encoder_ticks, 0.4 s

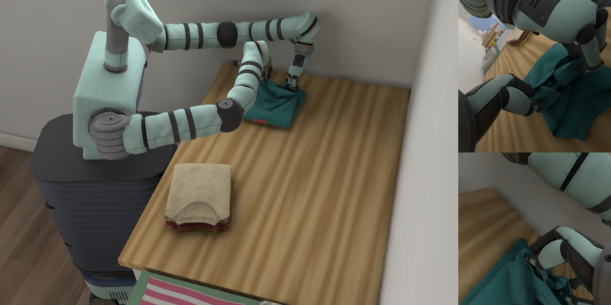R joints 107 13 -73 70 98 -63 30, 522 211 68, -1 0 -100, 36 93 -1, 1, tips 14 34 103, 19 47 105, 3 47 105. L joints 83 37 -29 55 138 -134 -31, 625 173 68, 3 8 -100, 38 92 8, 0, tips 14 -38 102, 18 -49 106, 6 -42 103. Torso joints 135. Base. Camera 512 -1226 1211, -6 69 -72, 100 2 -7
3260,2198,1220,2844,3167,1328,2384,1,14,34,103,19,47,105,3,47,105,2992,2471,1715,2671,3616,529,1696,0,14,-38,102,18,-49,106,6,-42,103,135,0,0,2048

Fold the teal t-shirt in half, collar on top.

3256,2159,1219,2787,3161,1338,2363,0,18,64,86,16,24,93,4,37,99,2984,2471,1720,2656,3590,531,1666,0,17,-66,85,16,-24,93,5,-35,99,135,0,0,2048
